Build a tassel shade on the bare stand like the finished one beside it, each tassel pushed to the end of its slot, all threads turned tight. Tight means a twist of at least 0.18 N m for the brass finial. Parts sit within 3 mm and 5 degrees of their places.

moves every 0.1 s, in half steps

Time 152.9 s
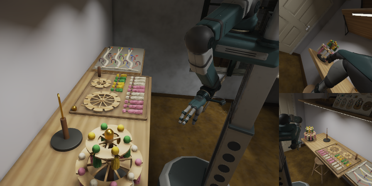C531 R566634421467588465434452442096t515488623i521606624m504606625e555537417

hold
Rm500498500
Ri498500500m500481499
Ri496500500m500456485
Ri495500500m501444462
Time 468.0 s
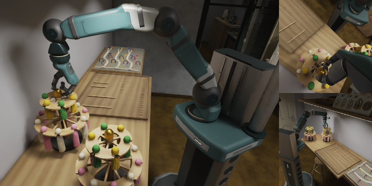C531 R427593411440580506579560492015t515525625i515567625m507543574e523524414

Ri500495500
Rt500506499i500498500
Rt501510497i501494498m500500499
R498500500500504500500t501510498m500500497
R498500496500524500500t500510498i501493498
R498502492500548500500m500500497
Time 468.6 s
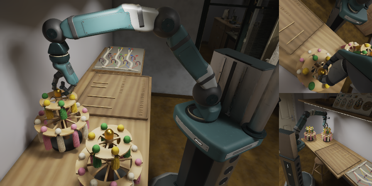C531 R427593411440580510579560487012t515527624i515565625m507544571e523524413

R494502488500580500500m500500497
R490502486500604500500t502509499
R488502486500616500500
R486504490500620500500
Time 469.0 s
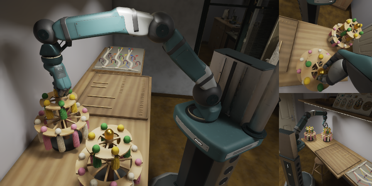C531 R427593410459580544554560441012t514528625i515565625m507544569e518529411

R484504494500620500500
R482504498500620500500
R480504502500620500500
R482504506500620500500
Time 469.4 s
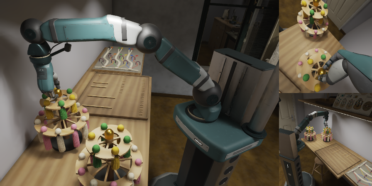C531 R425593409507580560492560421011t514528625i515565625m507544569e509539411

R484504510500620500500
R486504514500620500500
R488504518500620500500
R492504520500622500500
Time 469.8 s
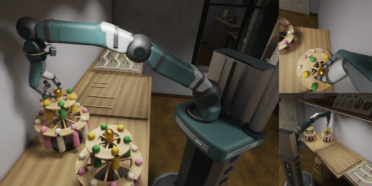C531 R424593410549580535435560454011t514529625i515566625m507544569e502548413

R496504520500620500500
R500504520500620500500
R506504520500620500500
R510504518500620500500
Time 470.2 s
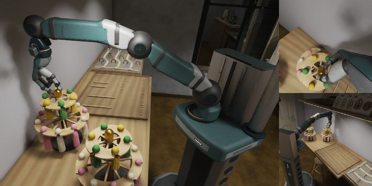C531 R423593411559580486423560519011t516529625i515566625m507544569e505544418

R512504516500620500500
R514504514500620500500
R518504510500620500500
R518504506500620500500
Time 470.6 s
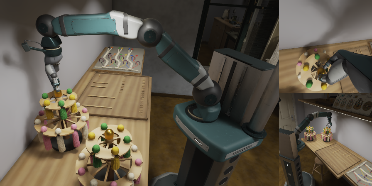C531 R424593413527580446463560571011t516528625i515565625m507544569e513533420

R520504502500620500500
R520504498500620500500
R518504494500620498500
R516504490500620498500
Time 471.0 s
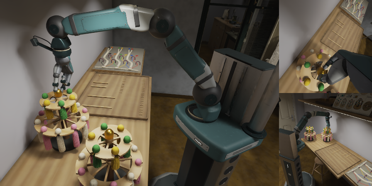C531 R426593413478580444529560574011t516528625i515565625m507543568e521525418

R512504488500620498500
R510504486500616500500
R506504486500596500500
R504504490500570498500
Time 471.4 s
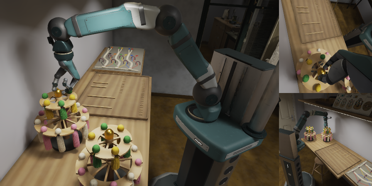C531 R427593412444579476573561532011t515528625i515565625m507543568e525523416

R500504494500538498500
hold
R500504500500504500500
hold
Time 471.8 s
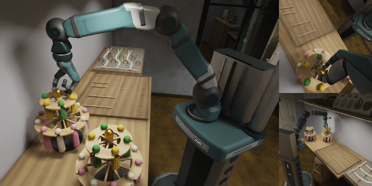C531 R427593411441580486578560518011t515528625i515564625m507543568e524523415

hold
R498504504500476500500t502506498i500496499
R496502506500448500500t501502500i500499500
R492502510500416500500t499499500i500501500
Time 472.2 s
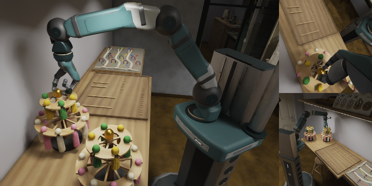C531 R427593412444580477574560531012t516527625i515564625m507543568e525523416

R488500512500394500500t498497500i500503500
R486500512500382500500t499495500i501505500
R484500510500380500500t500492499i500508500m500500502
R484498506500380500500t500495499i500508500m500499503
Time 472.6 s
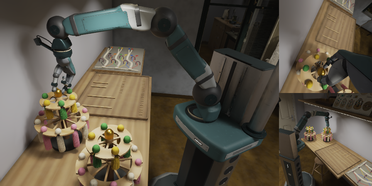C531 R426593413478580444530560574019t515523625i515570625m507543569e521526418

R484498502500380500500t501498499i500503500m500500505
R484500498500380500500t500501500i500499500
R486500494500380500500
R486500492500382502500
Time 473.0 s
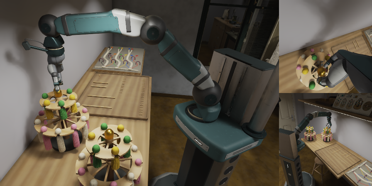C531 R425592413528580446464560571022t515521625i515573625m507543573e513534420

R488500490500382502500
R490502486500380500500
R494502484500380500500
R498500484500380500500m499500501
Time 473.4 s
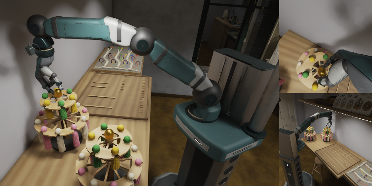C531 R424593411558580485423560520022t515521625i515572625m507543574e505543418

R502498484500382500500
R504500484500382500500
R506500486500382500500
R510500488500380500500
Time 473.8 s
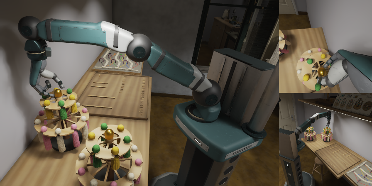C531 R424593410549580534434560455022t515521625i515573625m506543574e503547414

R514498490500380500500
R516500492500380500500
R516500496500382500500
R516500500500382498500
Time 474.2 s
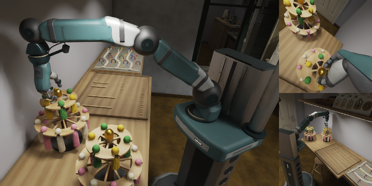C531 R425593410507580560490560421022t515521625i515573625m506543574e509538411

R516500502500382498500
R516500504500380500500
R514500508500380500500
R512502512500380500500
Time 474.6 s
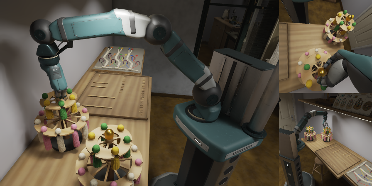C531 R426593410460580545553560441022t515521625i515573625m506543574e518529411

R508504514500384500500
R506502512500404500500
R504500508500432500500
R500500504500462498500
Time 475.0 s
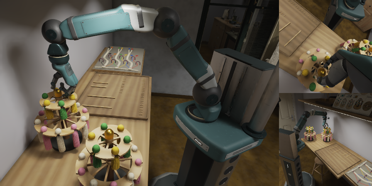C531 R427593411440580509579561488022t515521625i515573625m506543574e523524413

hold
R500500500500498500500
hold
hold
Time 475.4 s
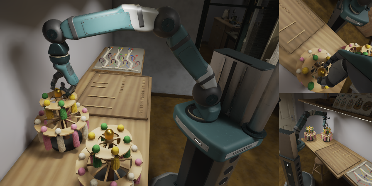C531 R427593411440580505580560493022t515521625i515573625m506543574e523524414

Rt500506500i500496500
hold
Rt500506500i500496500
Rt500501500i499496500
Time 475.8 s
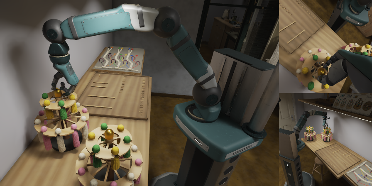C531 R427593411440580506579560493016t515525625i516569625m506543574e523524414

Ri499496500
Rt500500499i500495500
Ri500495500
Rt500504499i500498499
Rt501509498i501494498m500500498
Rm500500497
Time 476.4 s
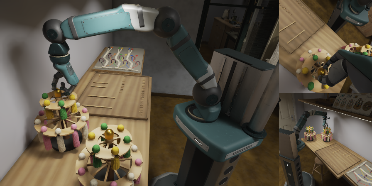C531 R427593411440580506579560493013t515526624i515565625m506543574e523524414

R498500500500504500500t501508499
R498502498500524500500m500500497
R498502494500548500500m500500497
R494502490500580500500
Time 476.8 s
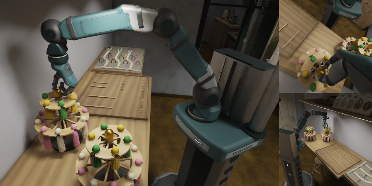C531 R427593410443580519576560475012t514527624i516565625m506544570e522525413

R490502488500606500500
R488504488500618500500
R486504490500620500500
R484504494500620500500
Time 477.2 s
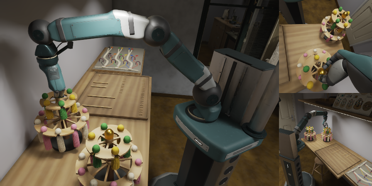C531 R426593409475580555533560427011t514528624i516565625m506544569e516531411

R482504498500620500500
R482504502500620500500
R482504506500620500500
R484504512500620500500t503505499m500500499
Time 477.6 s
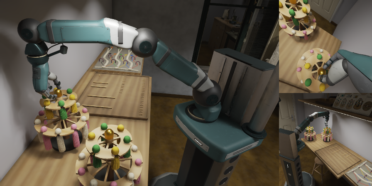C531 R425593409525580555467560427011t514528624i516565625m506544569e507541411

R486504514500622500500
R488504518500622500500
R492504520500620500500
R496504520500620500500
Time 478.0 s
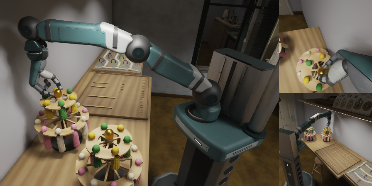C531 R423593410558580517424560477011t515528624i516566625m506544568e502548415

R502504520500620500500
R506504520500620500500
R510504518500620500500
R512504516500622500500
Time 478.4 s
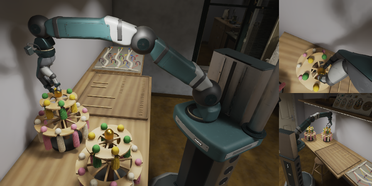C531 R423593412551580468432560542011t517528624i516565625m506544568e507541418

R516502514500622500500
R518504510500620500500
R518504506500614500500
R516502502500588498500
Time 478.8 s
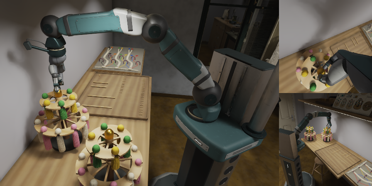C531 R425593413511580441485560578011t517528624i516565625m506543568e515531420

R510502498500560498500
R506504498500544500500
R506504498500540500500
R508502496500540500500
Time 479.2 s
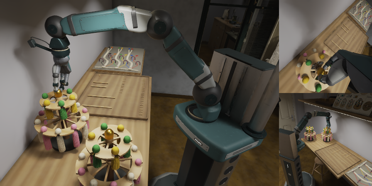C531 R426593413492580440510560579011t516527624i516564625m506543568e519527419

R506504496500544498500
R510504494500570498500
R512502490500600500500
R512502488500616500500
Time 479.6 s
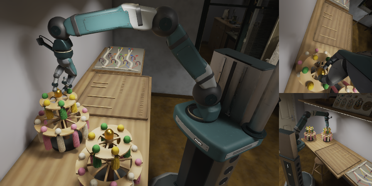C531 R427593413461580454551560561011t515527624i516564625m506543568e523524418

R510504486500616500500
R506504486500596498500
R502502490500570498500
R500504494500538500500
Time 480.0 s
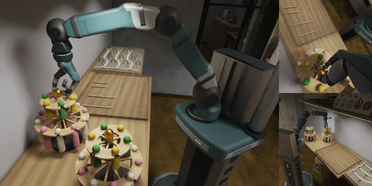C531 R427593411442580485577560520011t515527624i516564625m506543568e524523415

R498504498500514500500
hold
Rt502507499
R498502500500496500500t502505499i500497500
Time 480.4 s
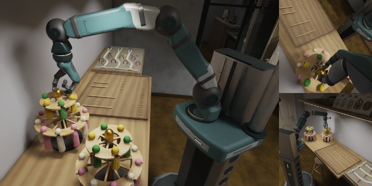C531 R427593411441580486578560518011t515527624i516564625m506543568e524523415

R496502504500476500500t501502500i500499500
R496502508500450500500t500499500i500501500
R492502512500418500500t499496500i500503500
R488500512500394500500t499495500i500505500
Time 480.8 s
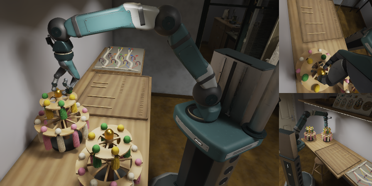C531 R427593412452580463563560549015t515525625i516566625m506543568e524523416

R486498510500382500500
R486498508500380500500
R484498506500380500500t500498500m500500501
R484500504500380500500t500499500i500502500m500500502
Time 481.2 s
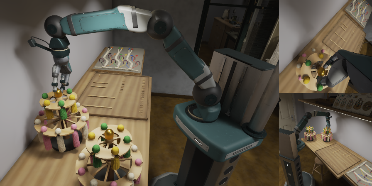C531 R425593413497580440505560580020t515522624i516569625m506543569e519527419

R484500500500380502500m500499503
R486500494500382502500m500499503
R486500490500382500500m500500504
R488500488500380500500i499501500m500501503
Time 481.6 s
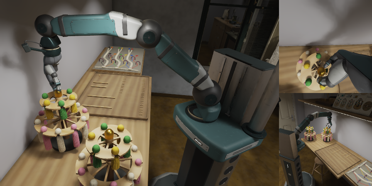C531 R424593412543580457444560556021t515521624i516571625m506543573e511536419

R490500486500380500500
R494500486500380500500
R498500484500382500500
R500500484500382500500
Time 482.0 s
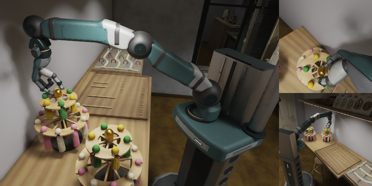C531 R424593411560580504420560495021t515521624i515572625m506543574e504545417

R504500484500380500500
R508500486500380500500
R510500486500382500500
R514500490500382500500
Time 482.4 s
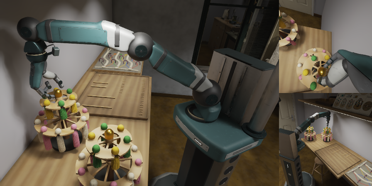C531 R424593410536580548451560437021t515521624i515572625m506543574e504545413

R514500492500382500500
R516498496500380500500
R516498500500380500500
R518500502500380500500
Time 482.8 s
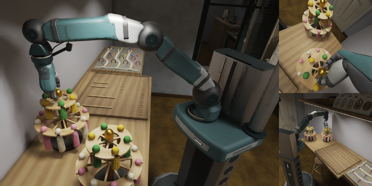C531 R426593410488580559516560422021t515521624i515572625m506543574e511536411

R516502506500382498500
R514502508500382498500
R510502512500382500500
R510502514500384500500
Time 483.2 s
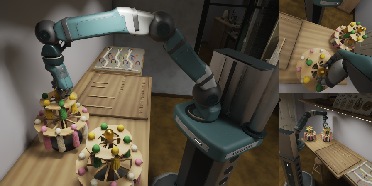C531 R427593410448580530569560460021t515521624i515572625m506543574e519527412

R506500512500404500500
R502500508500430500500
R500502504500462500500
hold
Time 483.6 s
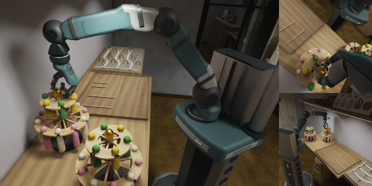C531 R427594411440580506579560493021t515521624i515572625m506543574e523524414

R500500500500498500500
hold
Rt500506500i500496500
hold
hold
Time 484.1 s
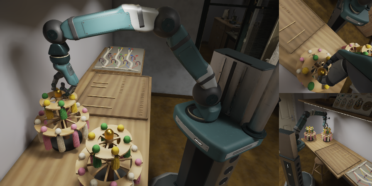C531 R427594411440580506579560493016t515525625i515570625m506543574e523524414

Rt501500500i500496500
Rt500499499i500496500
Ri500496500
Ri500496500
Rt500504500i500498500
Rt501508499i501495498m500500498
Rm500500497
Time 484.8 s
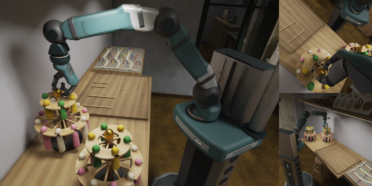C531 R427594411440580506579560493014t515526624i515565625m506543573e523524414

R500500500500504500500i501494499m500500497
R498500498500524500500m500500497
R498500494500548500500
R494502490500580500500m500500498
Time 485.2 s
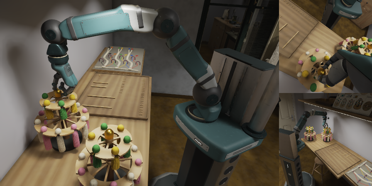C531 R427593411443580519575560474012t515527624i516565625m506544569e522525413

R490502488500604500500
R486502486500616500500
R484502490500620500500
R482504494500620500500
